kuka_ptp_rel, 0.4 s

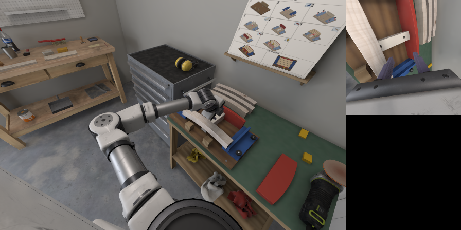R joints -66 87 90 114 109 53 65, 812 2 164, 58 -31 -76, 67 -36 65, 52. Torso joints 668. Base. Head 22 45. Camera 245 30 662, 66 27 -71, 37 -93 0

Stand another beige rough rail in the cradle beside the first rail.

PTP_REL {A1 0.12, A2 -0.10, A3 0.12, A4 -0.35, A5 -0.11, A6 -0.11, A7 0.25}
SET_base({forward 34.1, left 5.7, turn_left 0.00})
